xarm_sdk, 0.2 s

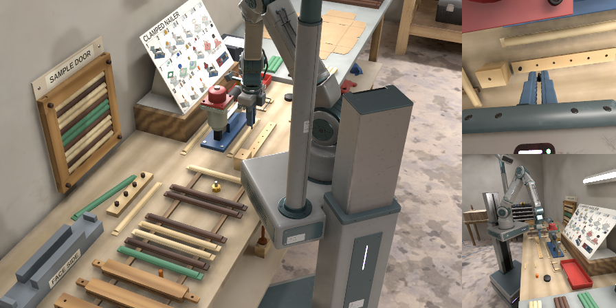R 422 96 113, 0 0 -100, 70 -71 0, 6. Base. Camera -1114 654 1179, 77 -24 -59, -31 -95 -1
arm.set_servo_cartesian([421.5, 96.2, 112.6, 180.0, -0.3, 44.5])
arm.set_gripper_position(48)
base.move(0.0, 0.0, 0.0)

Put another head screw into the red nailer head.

arm.set_servo_cartesian([447.4, 104.8, 163.5, 180.0, -0.2, 43.6])
arm.set_gripper_position(2)
base.move(-0.1, 0.0, 0.0)
